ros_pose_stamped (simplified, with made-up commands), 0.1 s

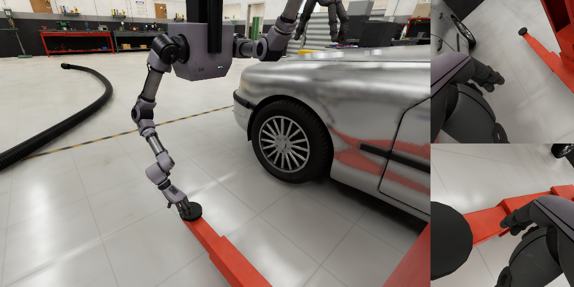R 281 -349 221, 9 -5 -100, 86 50 5, 96, tips 15 -12 123, 26 105 124, 5 106 125, -16 106 122, -40 102 103. L 621 -42 983, 1 1 -100, -100 0 -1, 96, tips 15 12 123, 26 -105 124, 5 -106 125, -16 -106 122, -40 -102 103. Base. Camera 963 -682 995, -68 55 -48, 62 78 1
right_pose: {position: {x: 0.2814, y: -0.3488, z: 0.2215}, orientation: {x: 0.498, y: 0.865, z: 0.000, w: 0.050}}
right_gripper: {position: 0.0960}
right_thumb: {thumb_x: 0.0150, thumb_y: -0.0121, thumb_z: 0.1231}
right_index: {index_x: 0.0259, index_y: 0.1054, index_z: 0.1244}
right_middle: {middle_x: 0.0050, middle_y: 0.1063, middle_z: 0.1253}
right_ring: {ring_x: -0.0161, ring_y: 0.1062, ring_z: 0.1217}
right_little: {little_x: -0.0397, little_y: 0.1020, little_z: 0.1032}
left_pose: {position: {x: 0.6209, y: -0.0417, z: 0.9830}, orientation: {x: -0.709, y: 0.705, z: -0.001, w: 0.005}}
left_gripper: {position: 0.0960}
left_thumb: {thumb_x: 0.0150, thumb_y: 0.0120, thumb_z: 0.1231}
left_index: {index_x: 0.0259, index_y: -0.1054, index_z: 0.1244}
left_middle: {middle_x: 0.0050, middle_y: -0.1062, middle_z: 0.1253}
left_ring: {ring_x: -0.0161, ring_y: -0.1063, ring_z: 0.1217}
left_little: {little_x: -0.0397, little_y: -0.1020, little_z: 0.1032}
base: {forward: 0.0000, left: 0.0000, turn_left: 0.000}

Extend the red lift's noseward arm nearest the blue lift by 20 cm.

right_pose: {position: {x: 0.3027, y: -0.3329, z: 0.2115}, orientation: {x: 0.421, y: 0.905, z: -0.003, w: 0.062}}
left_pose: {position: {x: 0.6211, y: -0.0416, z: 0.9831}, orientation: {x: -0.709, y: 0.705, z: -0.001, w: 0.005}}
